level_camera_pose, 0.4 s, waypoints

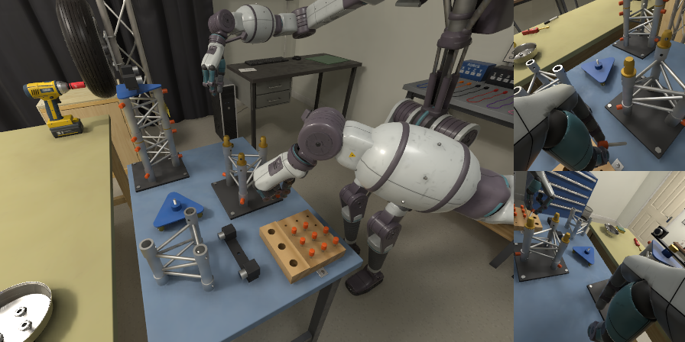R -167 309 974, 0 100 0, -41 0 -91, 11, tips 21 36 154, 23 80 154, 9 54 93. L 53 443 488, 20 93 31, 97 -24 10, 1, tips 21 -42 153, 24 -71 155, 9 -56 78. Base. Camera 1283, 0 60 80, 100 1 0
R458577493500600500459500409011t500500500i500500500m500500500 L513611372520593531597476510001t500500500i500500500m500500500 B500500500

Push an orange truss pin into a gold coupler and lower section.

L487604372519571568597474501000t503490497i502509497
